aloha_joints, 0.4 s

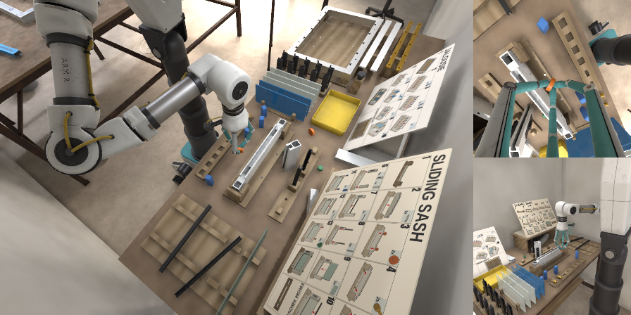R joints 31 50 -63 133 50 -96 -44, 373 -176 925, 0 1 -100, -42 91 1, 6, tips 0 -12 199, 6 5 198, -6 5 197. Torso joints 529. Base. Camera 626 -524 1590, -31 40 -86, 86 51 -7
[0.549, 0.880, -1.104, 2.319, 0.874, -1.680, -0.761, 0.03, 0.000, -0.012, 0.199, 0.006, 0.005, 0.198, -0.006, 0.005, 0.197, 0.529, 0.000, 0.000, 0.000]

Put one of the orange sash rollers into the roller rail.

[0.745, 0.686, -1.225, 2.211, 0.945, -1.744, -1.225, 0.00, 0.000, -0.005, 0.197, 0.001, -0.001, 0.195, -0.001, 0.000, 0.195, 0.529, 0.000, 0.000, 0.000]
